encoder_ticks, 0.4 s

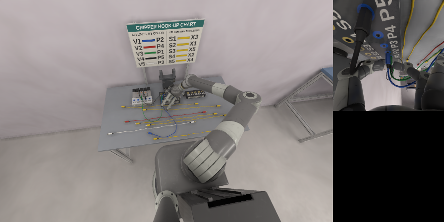R joints 59 93 70 93 140 -50 41, 657 56 922, 16 67 -73, -96 27 4, 20, tips 0 -23 158, 30 125 157, 0 21 160, -30 123 159. Torso joints 909. Base. Camera 7 146 1763, 51 -8 -86, -15 -99 0
2721,3111,2845,3109,3640,1479,2513,20,0,-23,158,30,125,157,0,21,160,-30,123,159,909,0,0,2048

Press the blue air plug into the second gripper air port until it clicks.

2723,3111,2844,3111,3640,1479,2512,10,0,-17,158,30,124,157,0,14,160,-30,125,156,909,0,0,2048
